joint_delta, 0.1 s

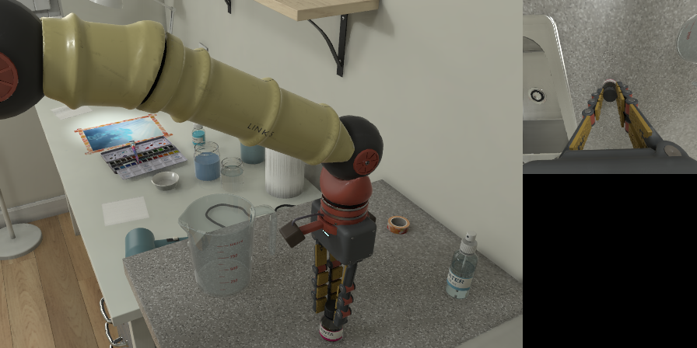R joints 5 58 17 45 0 60 -5, 829 -70 66, -1 0 -100, 0 100 0, 25. Torso joints 355. Camera 462 -545 667, 39 76 -52, 89 -46 0

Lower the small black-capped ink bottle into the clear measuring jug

R500500500500500500500475
